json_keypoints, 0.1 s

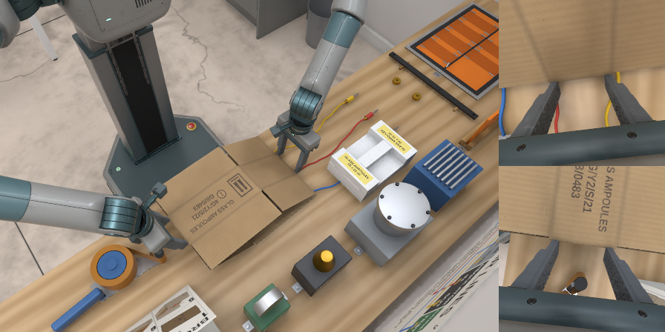R 591 -216 93, -1 34 -94, 100 4 0, 70. L 574 200 13, 0 -9 -100, -100 -4 0, 70. Base. Camera 981 -294 1053, -39 32 -87, 61 79 2
{"right": {"points": [592.5, -257.1, 205.8, 545.8, -218.3, 92.9, 635.9, -214.6, 93.0]}, "left": {"points": [573.5, 210.0, 132.6, 529.0, 198.0, 13.1, 618.7, 201.7, 13.0]}, "base": [0.0, 0.0, 0.000]}

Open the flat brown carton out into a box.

{"right": {"points": [590.7, -231.3, 237.2, 544.3, -188.4, 125.6, 634.4, -184.8, 126.0]}, "left": {"points": [573.2, 213.6, 132.9, 529.3, 195.2, 14.0, 619.0, 198.9, 14.2]}, "base": [0.1, -0.1, 0.000]}
